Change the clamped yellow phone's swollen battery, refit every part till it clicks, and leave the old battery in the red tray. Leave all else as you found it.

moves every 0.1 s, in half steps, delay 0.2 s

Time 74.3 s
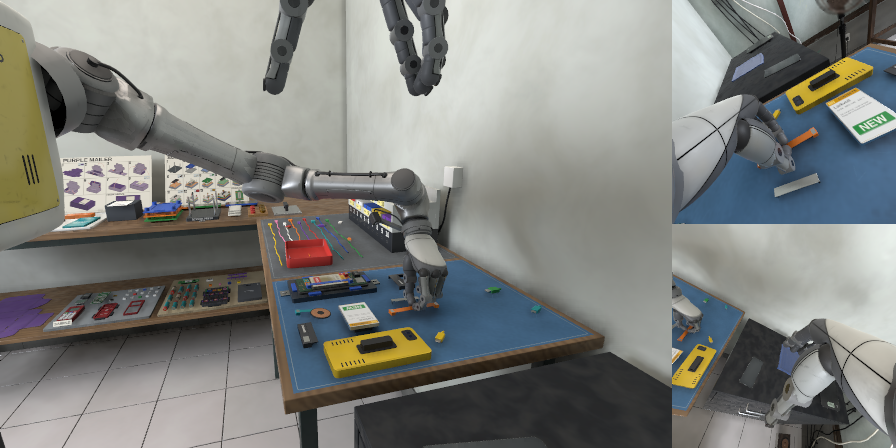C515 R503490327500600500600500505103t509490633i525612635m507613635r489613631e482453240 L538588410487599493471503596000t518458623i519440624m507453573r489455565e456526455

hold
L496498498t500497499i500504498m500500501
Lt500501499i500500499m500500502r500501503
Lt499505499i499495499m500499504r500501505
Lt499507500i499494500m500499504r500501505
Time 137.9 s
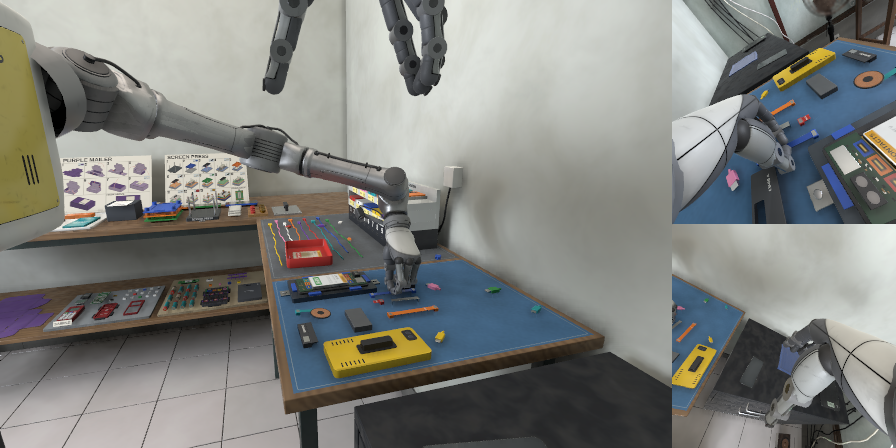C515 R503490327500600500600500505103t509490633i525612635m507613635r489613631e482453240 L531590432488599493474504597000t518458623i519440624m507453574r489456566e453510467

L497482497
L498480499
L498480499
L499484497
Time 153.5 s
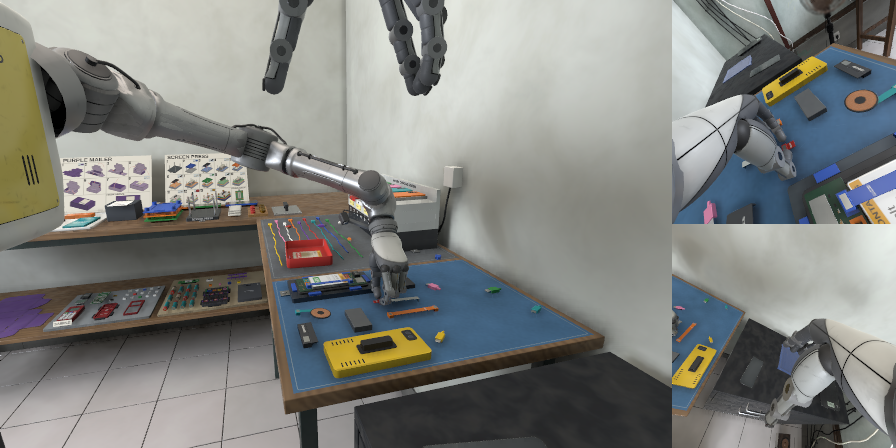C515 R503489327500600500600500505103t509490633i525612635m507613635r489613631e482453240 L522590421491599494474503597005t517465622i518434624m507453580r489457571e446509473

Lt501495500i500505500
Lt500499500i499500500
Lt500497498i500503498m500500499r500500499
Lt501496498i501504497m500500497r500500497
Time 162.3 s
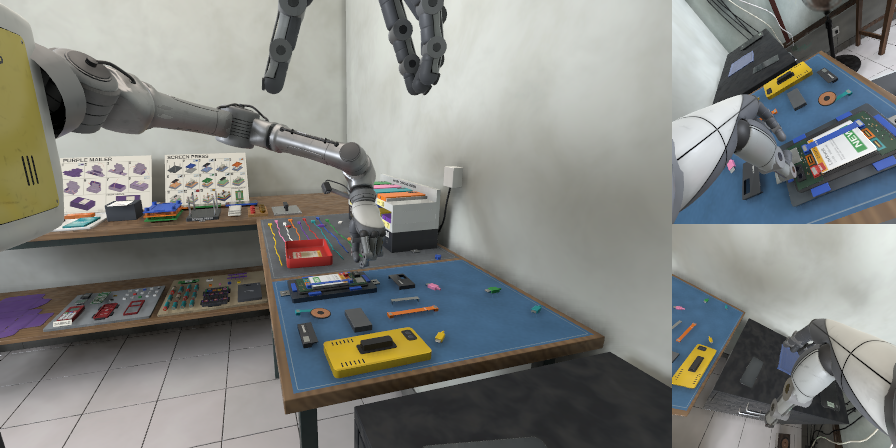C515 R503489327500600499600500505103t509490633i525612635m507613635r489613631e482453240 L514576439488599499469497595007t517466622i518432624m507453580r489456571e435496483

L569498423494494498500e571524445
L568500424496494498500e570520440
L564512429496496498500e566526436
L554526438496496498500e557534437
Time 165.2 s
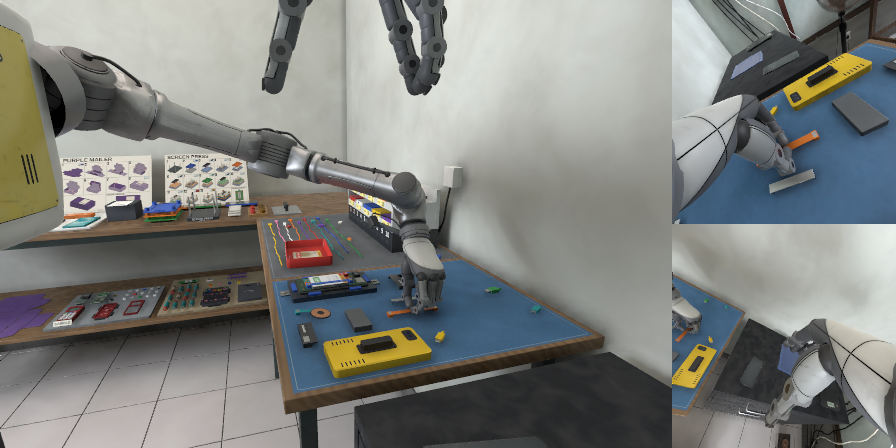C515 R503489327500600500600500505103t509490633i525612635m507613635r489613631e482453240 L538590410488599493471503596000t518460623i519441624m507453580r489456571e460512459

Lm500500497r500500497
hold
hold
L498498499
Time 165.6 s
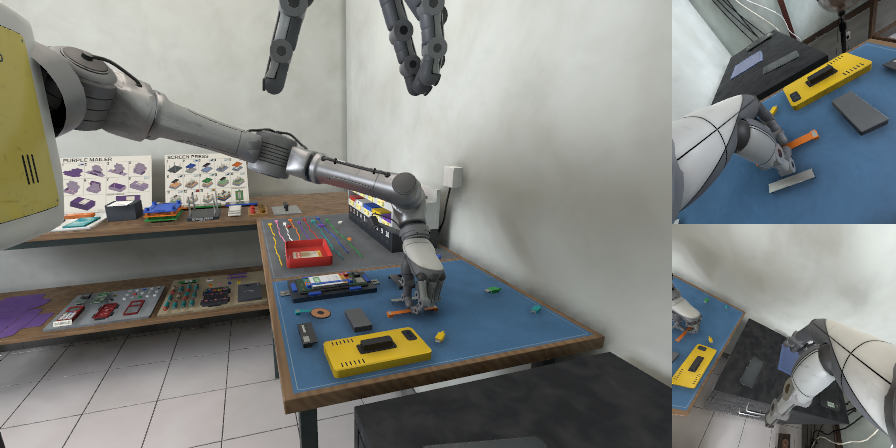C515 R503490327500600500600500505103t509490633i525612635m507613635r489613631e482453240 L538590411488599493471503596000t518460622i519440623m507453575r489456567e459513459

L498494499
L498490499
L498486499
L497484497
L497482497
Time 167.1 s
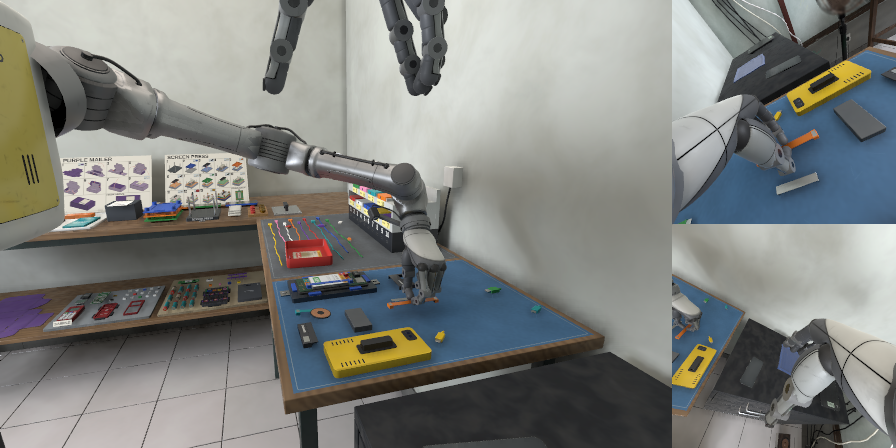C515 R503490327500600500600500505103t509490633i525612635m507613635r489613631e482453240 L538585411488599493471503596000t518460622i519440623m507453575r489456566e459510461

L424476548e444470561
L410490560
L409494562
L408498559
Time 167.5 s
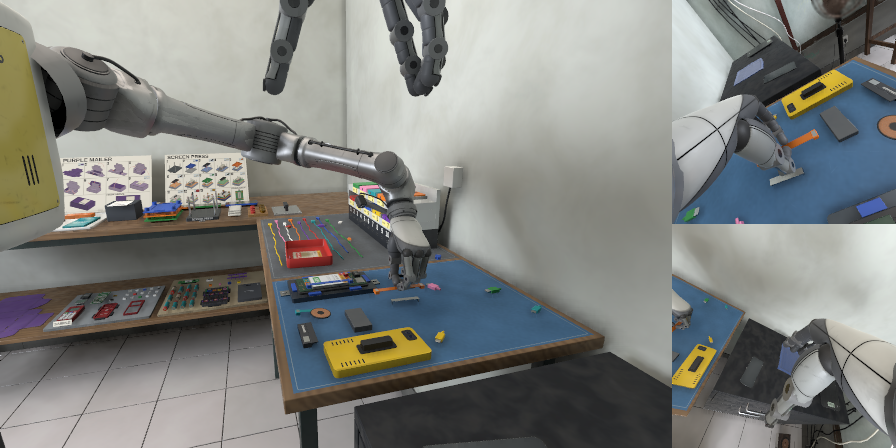C515 R503490327500600500600500505103t509490633i525612635m507613635r489613631e482453240 L529579416488599493470503595000t518460622i519440623m507453575r489456566e451504471

L408498559
L408498559502500501500
L411500558e431464536
L423512550e449474524
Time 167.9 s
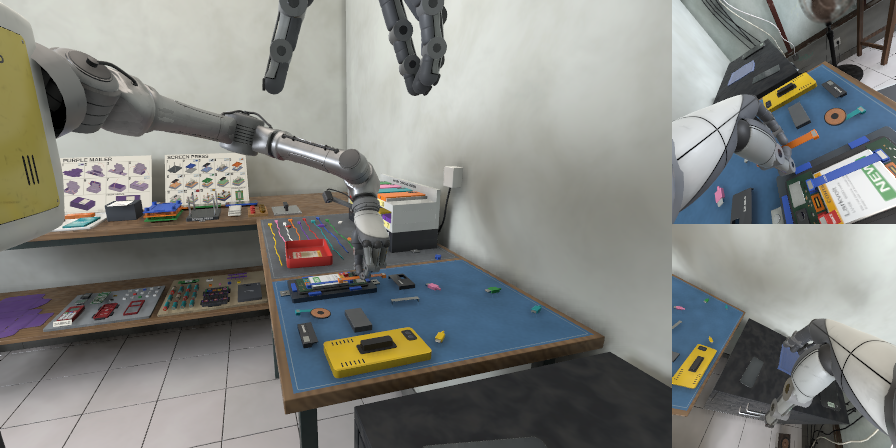C515 R503489327500600500600500505103t509490633i525612635m507613635r489613631e482453240 L510578429488599493470503595000t518460622i519440623m507453575r489456566e434499483

L438524539
L466530520
L487528505
L498516499
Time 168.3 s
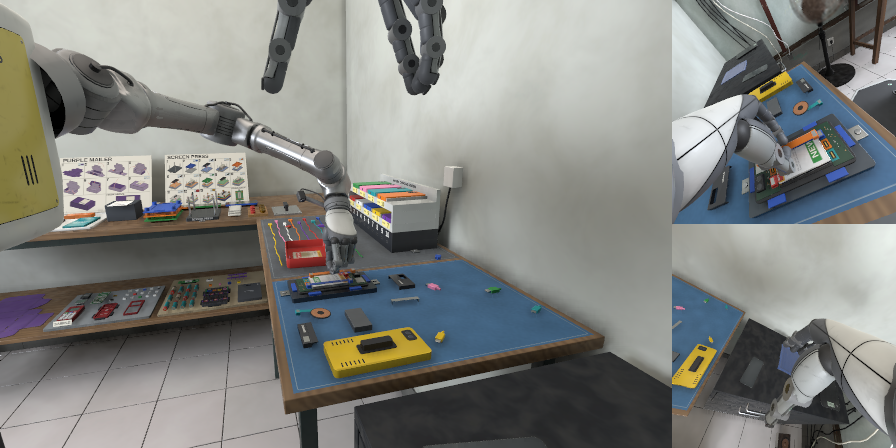C515 R503489327500600500600500505103t509490633i525612635m507613635r489613631e482453240 L494581440488599494470502596000t518460622i519440623m507453575r489456566e421493489

L499504497
hold
hold
Lm500500499r500499499
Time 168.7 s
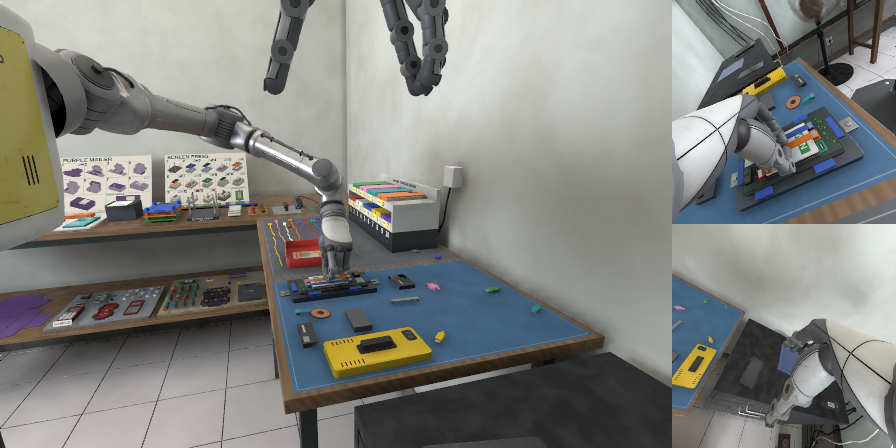C515 R503490327500600500600500505103t509490633i525612635m507613635r489613631e482453240 L493585441488599494470502596000t518460622i519440623m507453575r489456566e420495489

Lt500499500i500500499m499500501r500499501
Lt499503500i499496500m499500502r500500503
Lt499505500i499493500m500500506r500501505
Lt499505500i499493501m500501504r500501504
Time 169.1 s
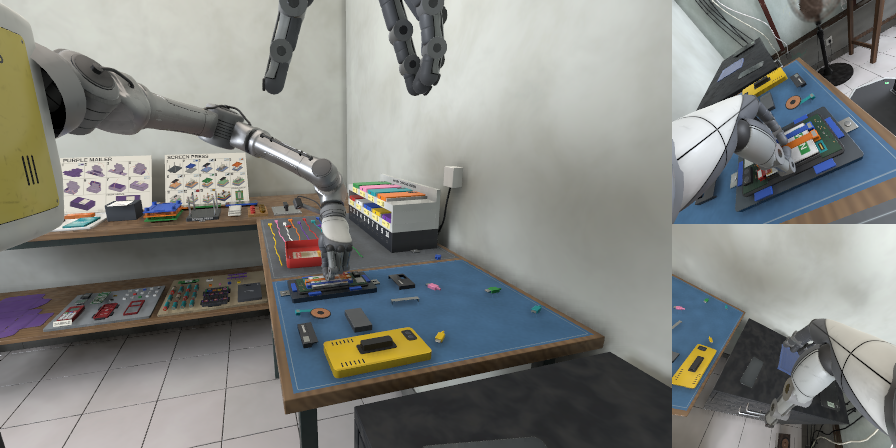C515 R503489327500600500600500505103t509490633i525612635m507613635r489613631e482453240 L493585441488599494470502596000t518460622i519440623m507453574r489456566e420495489

Lm500500502
Lm500500501r500500501
hold
hold
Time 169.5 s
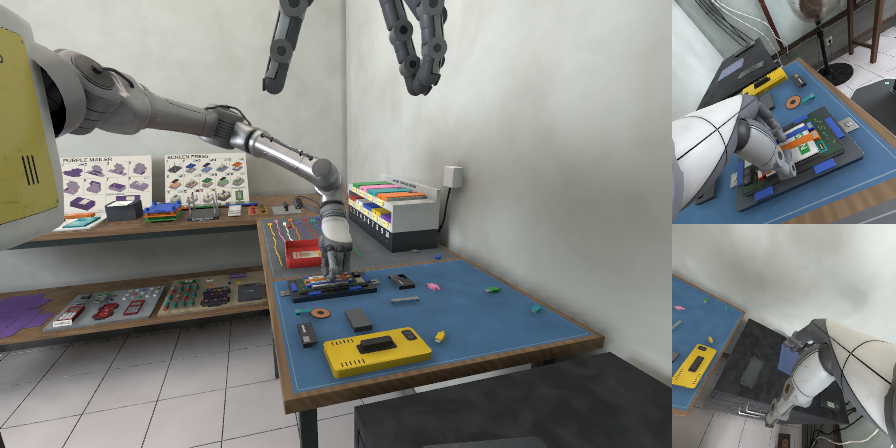C515 R503489327500600500600500505103t509490633i525612635m507613635r489613631e482453240 L493585441488599494470502596005t517465622i518434623m507453579r489457571e420495489

L499496497t499504500i499495501
L499492497t499507500i499490501
L498488499i498489500
L498486499500498500500i499496500
L498490499500490500500i500501500
L498494499500478500500
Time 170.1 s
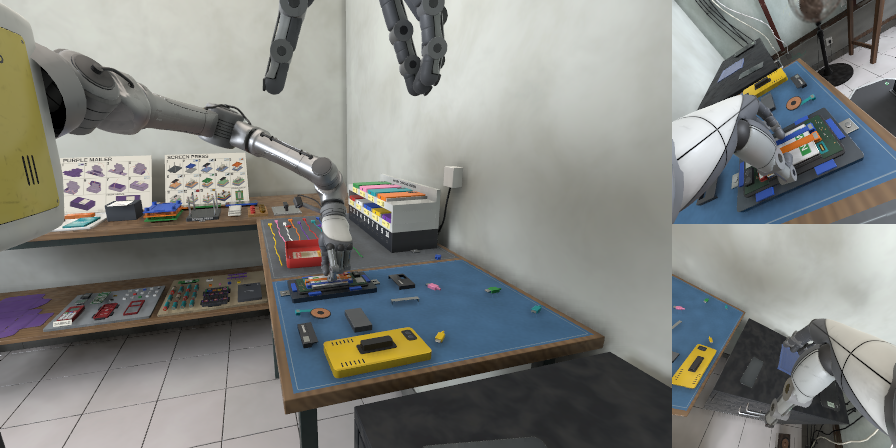C515 R503490327500600500600500505103t509490633i525612635m507613635r489613631e482453240 L493584441488599494470502596015t516471622i517425624m507453580r489457571e420494489

L498498499500470500500
L496498498500464500500
L496498500502462501500
L498496499502462501500
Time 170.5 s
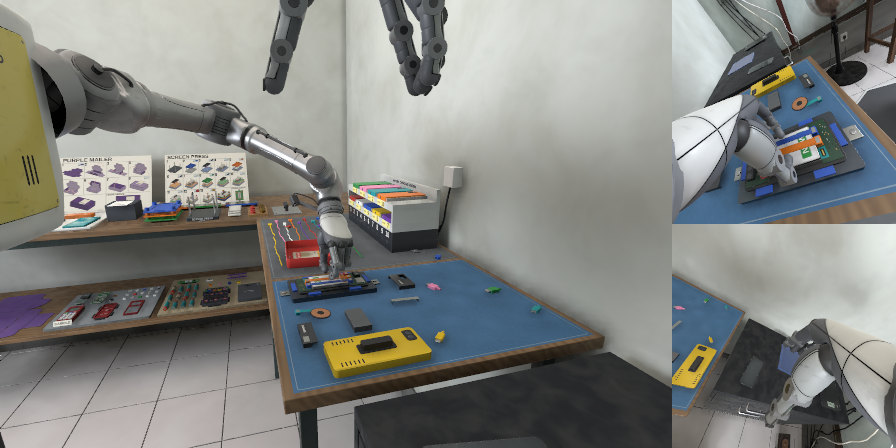C515 R503489327500600500600500505103t509490633i525612635m507613635r489613631e482453240 L493583441488599492458502591016t516472622i517426624m507453580r489457571e417492490

L498496499500462500500
L498498499501460498500
L498498499501460498500
L496498498500462500500
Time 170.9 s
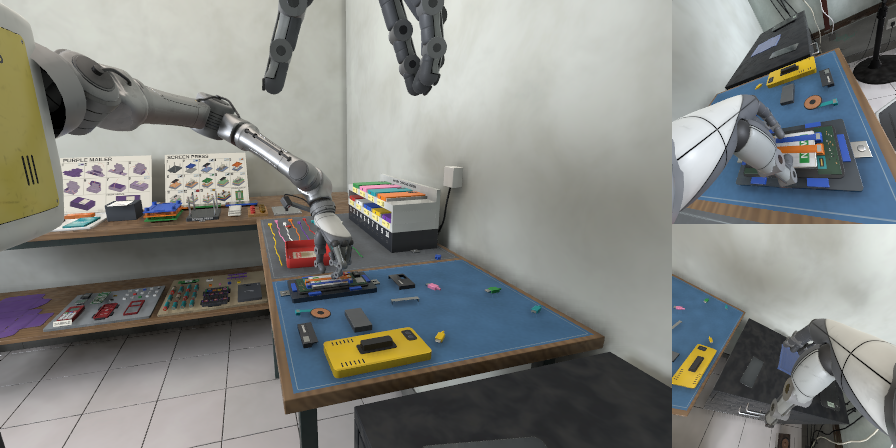C515 R503489327500600500600500505103t509490633i525612635m507613635r489613631e482453240 L493583441490599490435501576016t516472622i517426624m507453580r489457571e413488491

L496498498500462500500
L495498496500462500500
L496496494501462498500
L497498497501460498500
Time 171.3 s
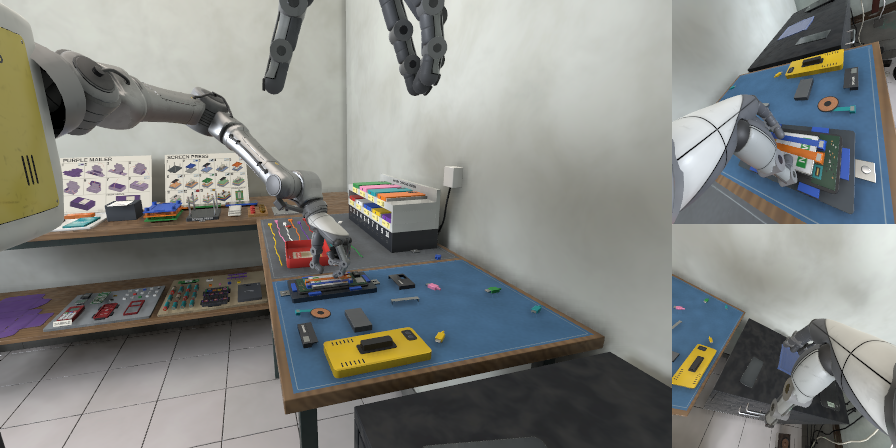C515 R503489327500600500600500505103t509490633i525612635m507613635r489613631e482453240 L493583441492599488417500555016t516472622i517426624m507453580r489457571e409486492

L498498499500460500500
L498498499500460500500
L498498499501460498500e476544496
L498498499501460498500
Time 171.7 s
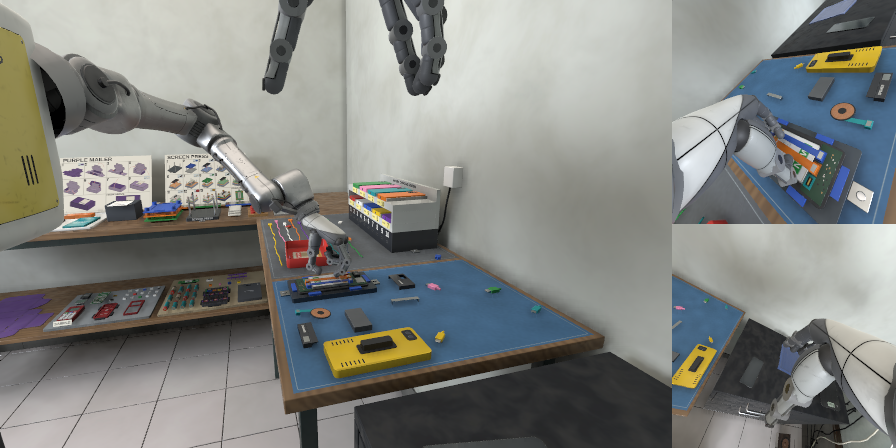C515 R503489327500600500600500505103t509490633i525612635m507613635r489613631e482453240 L493582441496599486405500530016t516472622i517426624m507453580r489457571e401494493

L499498497500462500500
L499498497500462500500
L498496499502462501500
L496498498502462501500
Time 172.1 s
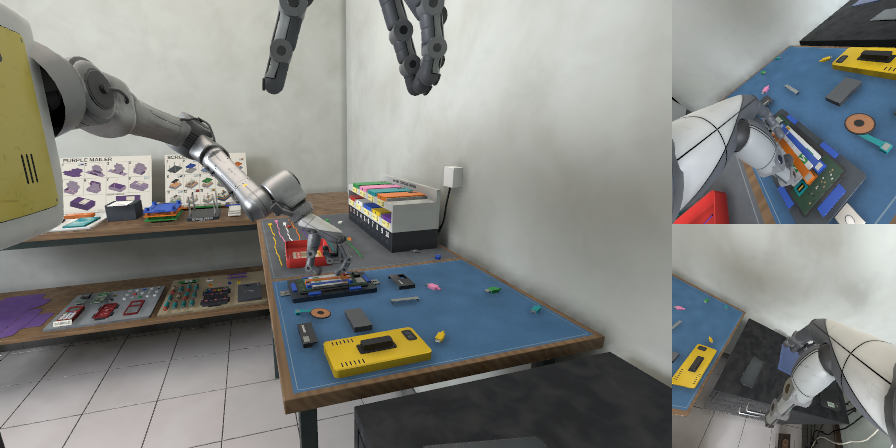C515 R503489327500600500600500505103t509490633i525612635m507613635r489613631e482453240 L493582441500599485400500503016t516472622i517426624m507453580r489457571e396502492

L497498497500468500500
L497498497501476498500
L499496497503486499500
hold
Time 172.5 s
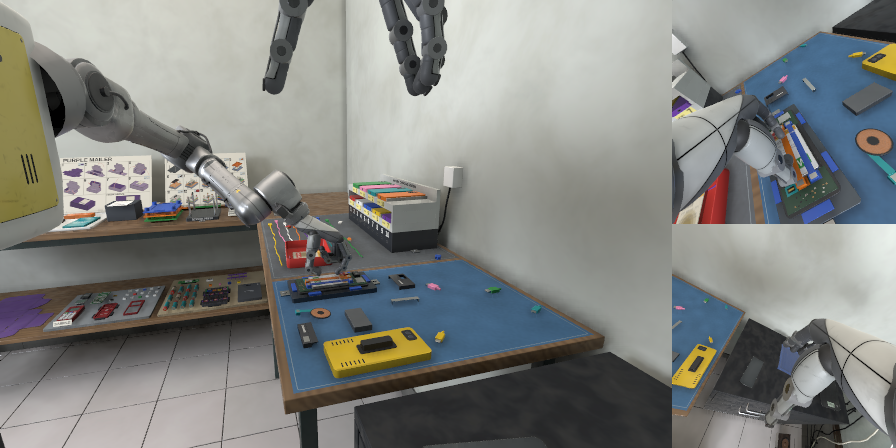C515 R503490327500600500600500505103t509490633i525612635m507613635r489613631e482453240 L493582441503599486403500476016t516472622i517426624m507453580r489457571e394511490

hold
L498498499
hold
hold
L499504497500506500500
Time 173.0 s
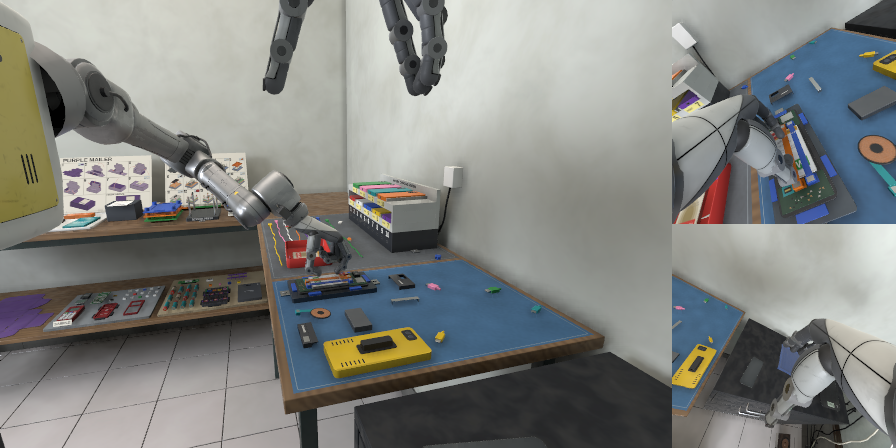C515 R503490327500600500600500505103t509490633i525612635m507613635r489613631e482453240 L493582441504599487404500470016t516472622i517426624m507453580r489457571e394513489

L499508497500508500500
L498508499500506500500
L498506499
L499504497
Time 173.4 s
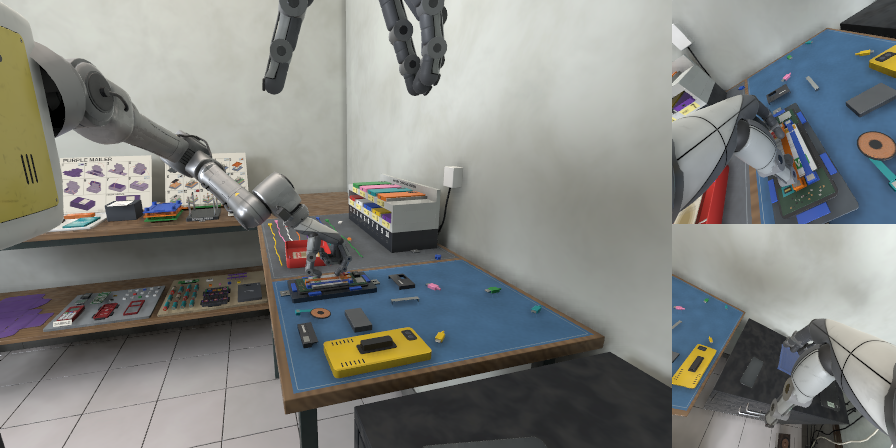C515 R503489327500600500600500505103t509490633i525612635m507613635r489613631e482453240 L493583441504599487403500474016t516472622i517426624m507453580r489457571e394513490

L499502497
L497502497500496500500
L496502498500492500500
L496504498
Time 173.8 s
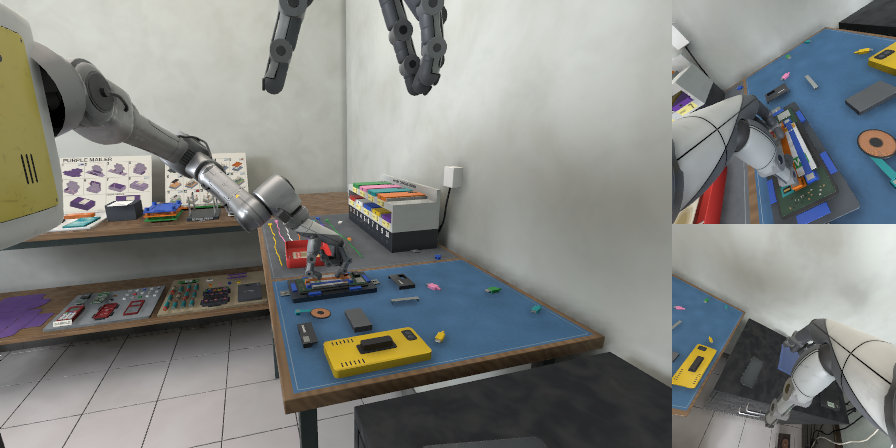C515 R503489327500600500600500505103t509490633i525612635m507613635r489613631e482453240 L493584441504599487403500474016t516472622i517426624m507453580r489457571e394514489

L498506499
L498508499
L496510498
L496512498
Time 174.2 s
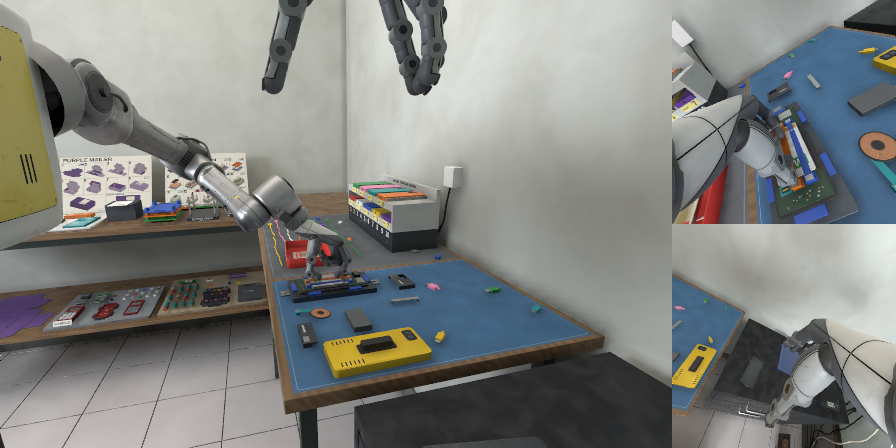C515 R503489327500600500600500505103t509490633i525612635m507613635r489613631e482453240 L493584441504599487404500471016t516473622i518426623m507453580r489457571e394515489

L496512498t500500501
hold
L496512498
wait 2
L496508498t499505502i499495501
L496504498t498509502i498490501
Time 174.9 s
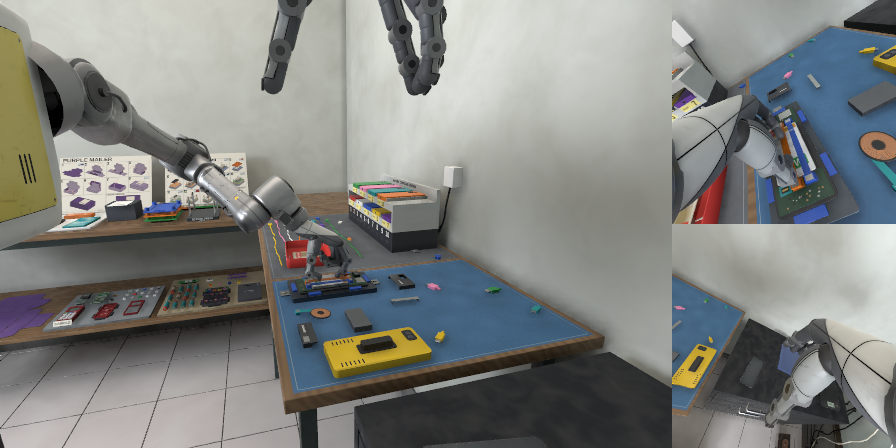C515 R503489327500600500600500505103t509490633i525612635m507613635r489613631e483453240 L493585441505599487404501471016t516473622i518426623m507453580r489457571e394515489

L496498498t498511502i498489501
L496492498t498511501i498489501
L497488497t498509500
L497480497i500501500
L499470493500506500500t500498499i500504499
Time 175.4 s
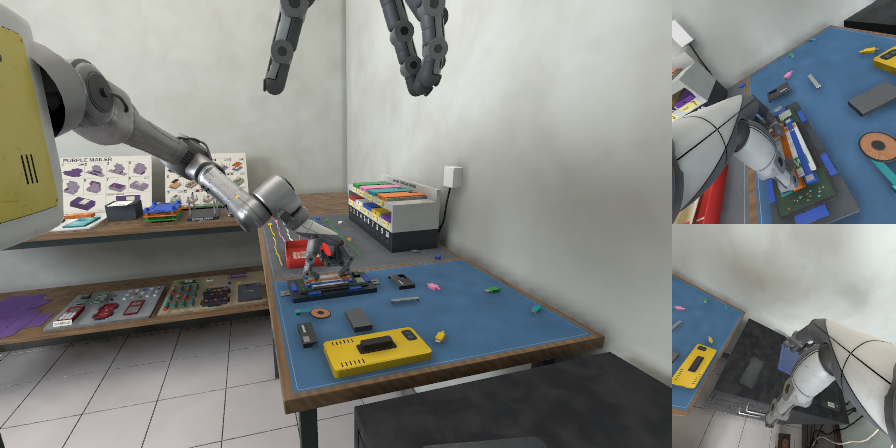C515 R503490327500600500600500505103t509490633i525612635m507613635r489613631e482453240 L493584441504599487404500471029t515480623i516416624m507453580r489457571e394515489

L498464490500512500500t501496499i501505499
L499470482500524500500t501496500
L498478478501532498500i500501500
L497486475501536498500t500499500
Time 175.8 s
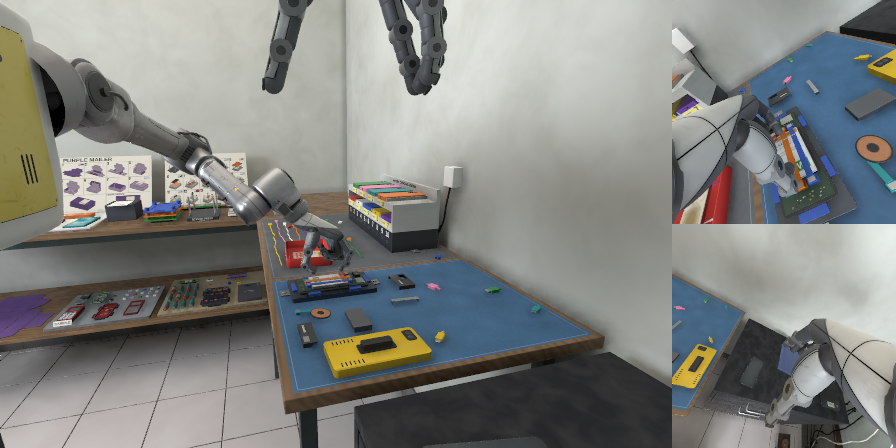C515 R503489327500600500600500505103t509490633i525612635m507613635r489613631e482453240 L493579440503599487403500475030t514482622i516418623m507453580r489457571e395510490

L498490473500538500500
L498494473500538500500
L500494474498538499500
L498496473498538499500
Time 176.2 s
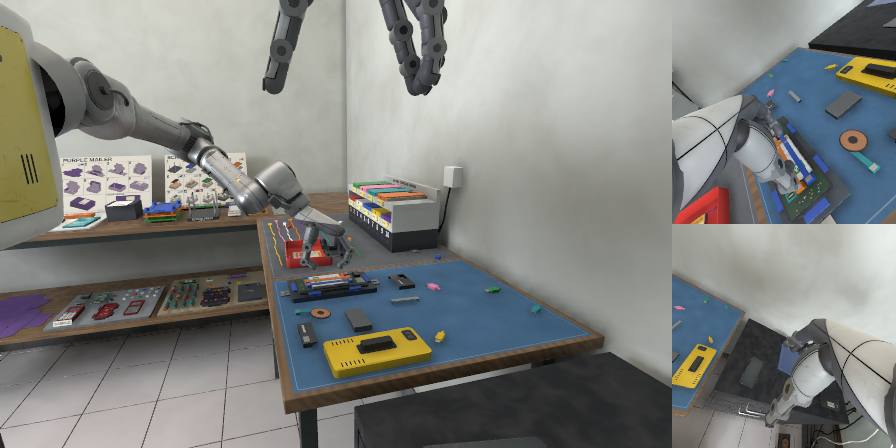C515 R503489327500600500600500505103t509490633i525612635m507613635r489613631e482453240 L493576435501599487400501500028t515480622i516419623m507453580r489457571e397504492

L498496473500538500500
L498498473500538500500
L498498473500538500500
L498498473500538500500
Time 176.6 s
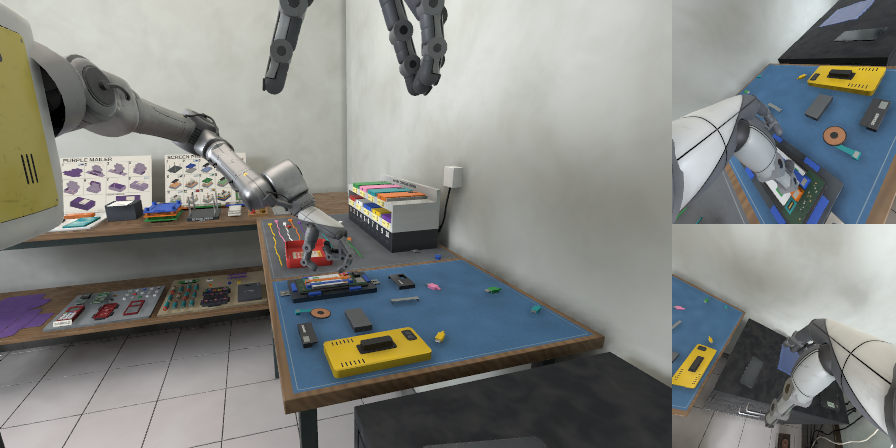C515 R503489327500600500600500505103t509490633i525612635m507613635r489613631e482453240 L493576430497599487404501527028t515480622i516419623m507453580r489457571e401498492

L498496473501538498500
L499496471499538497500
L499498471500538500500
L498498473500538500500
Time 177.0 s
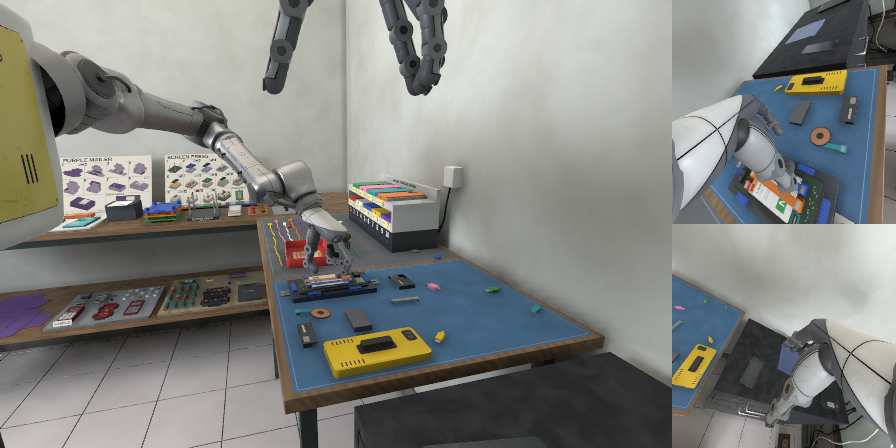C515 R503489327500600499600500505103t509490633i525612635m507613635r489613631e482453240 L493576425494599488415501552028t515480622i516419623m507453580r489457571e408493492

L498498473500538500500e548480490
L496498472500538500500
L497500471502538501500
L499502471502538501500
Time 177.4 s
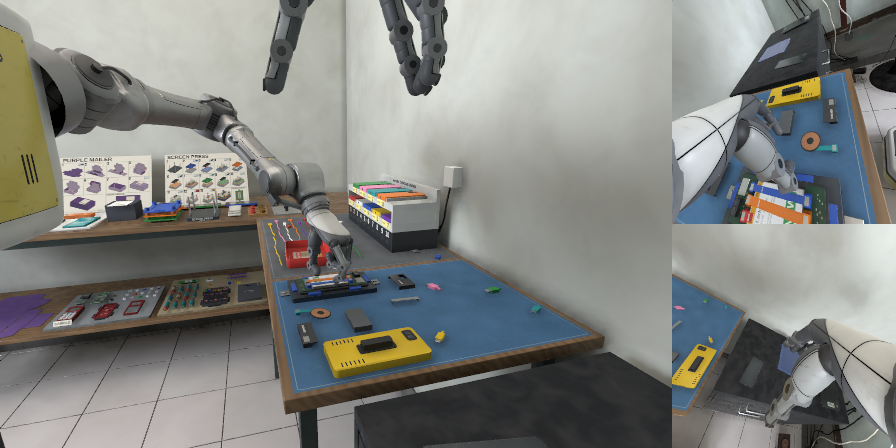C515 R503490327500600499600500505103t509490633i525612635m507613635r489613631e482453240 L493576420492599490432502573028t515480622i516419623m507453580r489457571e416489491

L499506471500538500500
L498514473500536500500
L497522475500534500500
L497530481500524500500
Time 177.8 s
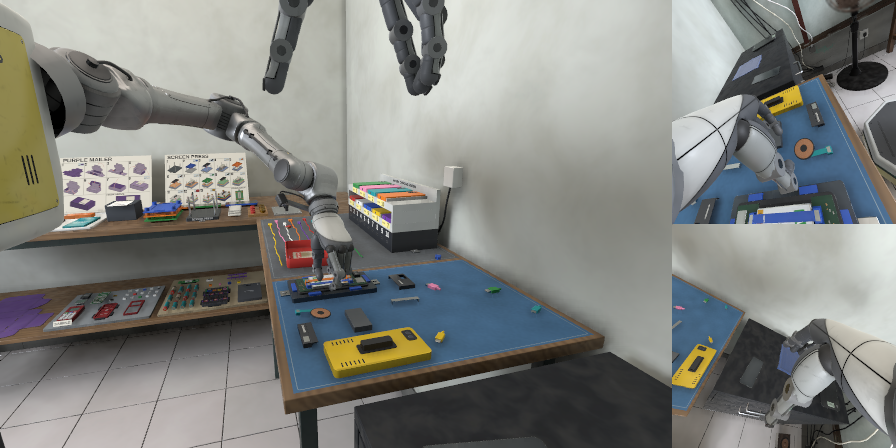C515 R503489327500600500600500505103t509490633i525612635m507613635r489613631e482453240 L493577414490599493454502589028t515480622i516419623m507453580r489457571e424490488

L498532488500514500500
L498522495
hold
hold
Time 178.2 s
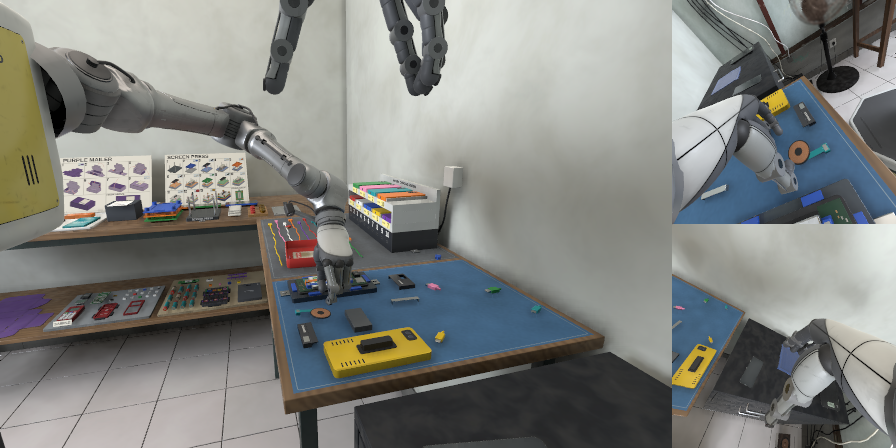C515 R503490327500600500600500505103t509490633i525612635m507613635r489613631e482453240 L493583411489599495471502596028t515480622i516419623m507453580r489457571e430496485

L496498498
hold
hold
hold
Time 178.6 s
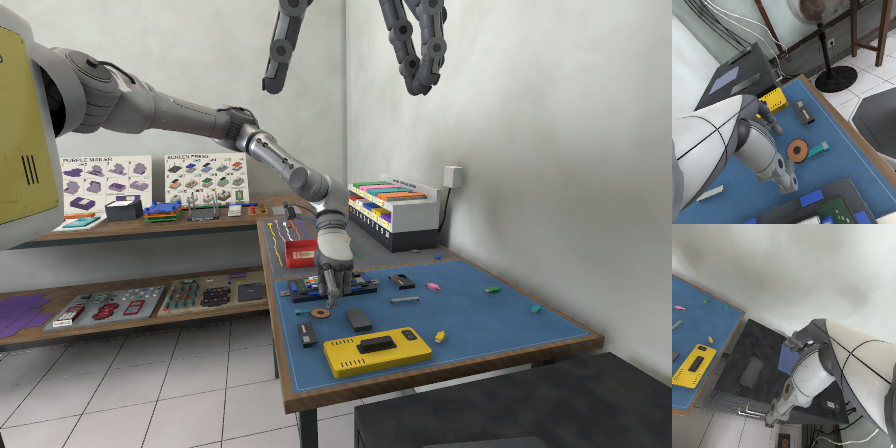C515 R503489327500600500600500505103t509490633i525612635m507613635r489613631e482453240 L492584411489599495471502596028t515480622i516419623m507453580r489457571e430496485

L489510495
L479522493500502500500
L481528494
L489526495
L495516496
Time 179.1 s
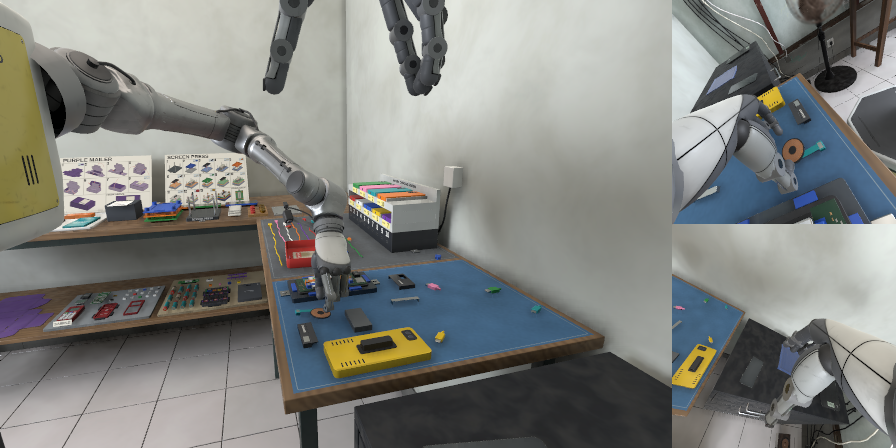C515 R503490327500600500600500505103t509490633i525612635m507613635r489613631e482453240 L490587410488599495471502596028t515480622i516419623m507453580r489457571e430498485

hold
hold
hold
Lt500498500i500503500
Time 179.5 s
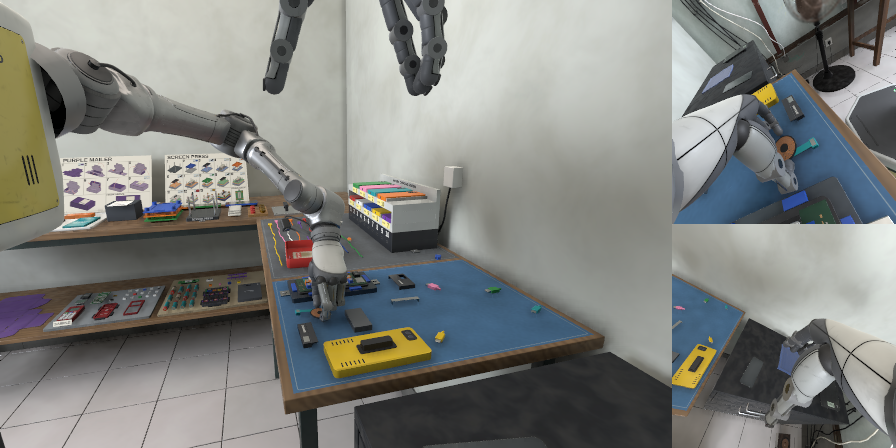C515 R503490327500600500600500505103t509490633i525612635m507613635r489613631e482453240 L489590410488599495472502596028t515480622i516419623m507453580r489457571e430500484

Lt501494500i501507500
Lt501491500i501510500
Lt501494500i501505500
Lt500501500i500501500
Lt500497499i501504498m500500499r500500499
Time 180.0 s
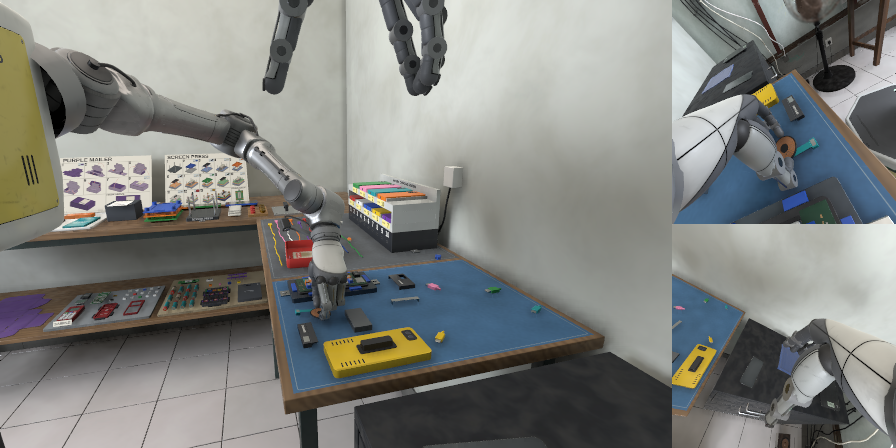C515 R503489327500600500600500505103t509490633i525612635m507613635r489613631e482453240 L489590410489599495472502596021t515476622i517424624m507453580r489457571e430500484

Lt500494498i501507497m500500497r500500497
Lt500492498i501508497m500500496
Lt500492499r500500497
Lt500495499i500505499m500500497r500500497
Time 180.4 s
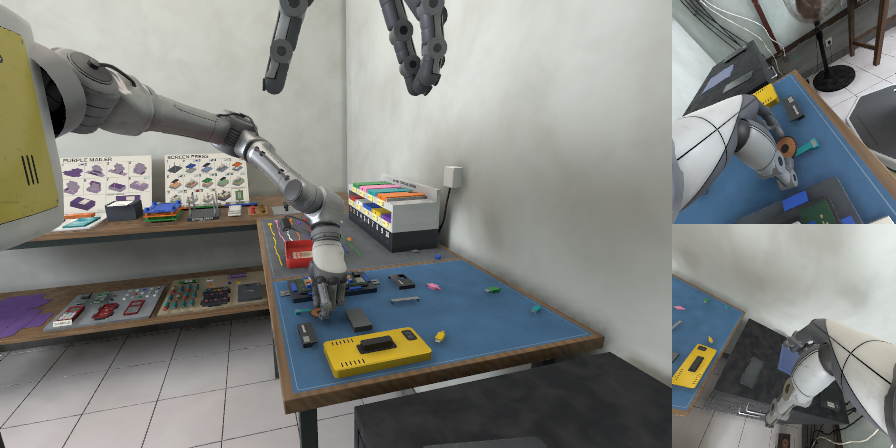C515 R503490327500600500600500505103t509490633i525612635m507613635r489613631e482453240 L489590410489599495472502596021t515476622i517425623m507453579r489456570e430500484

Li501505499m500500497r500500497
Lm500500497r500500497
Lt500495499m500500497r500499497
Lt500495499
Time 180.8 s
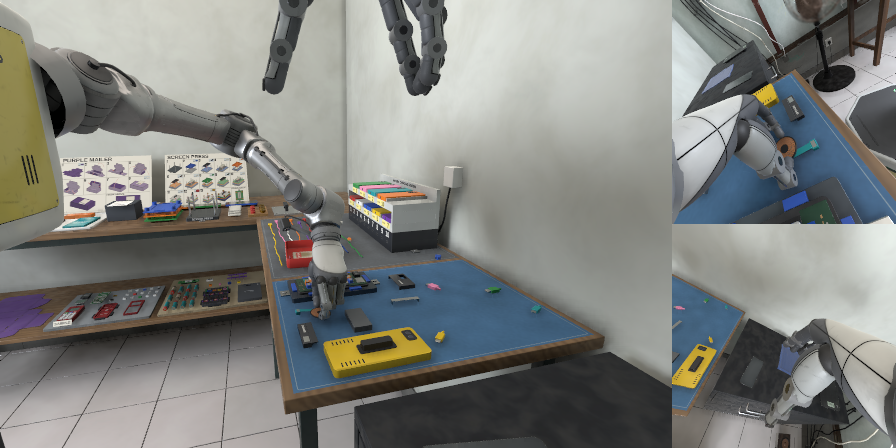C515 R503489327500600500600500505103t509490633i525612635m507613635r489613631e482453240 L489590410489599495472502596020t515476622i517425624m507453575r489456566e430500484

Lt500495499m500499498r500498499
L498500499t500495499
hold
hold
Lm500500501
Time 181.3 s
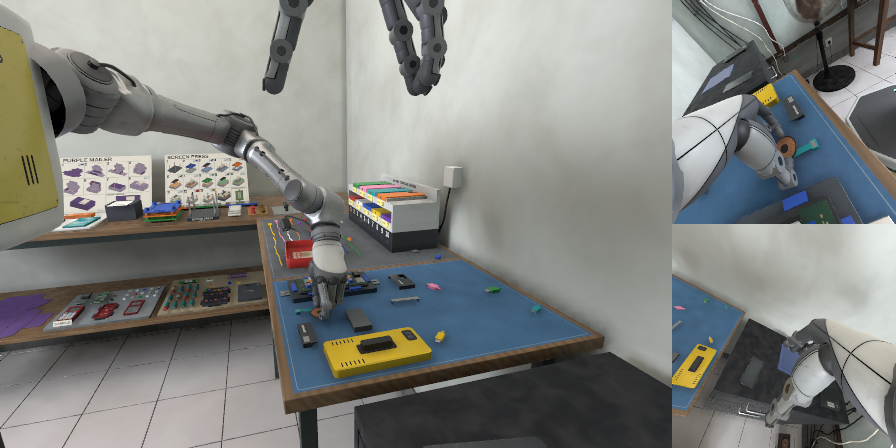C515 R503489327500600500600500505103t509490633i525612635m507613635r489613631e482453240 L489590410489599495472502596021t515476622i518425624m507452571r489454563e430500484

L498498499r500501501
L498494499
L499488497
L499484497
L499482497
L496480498e504488500
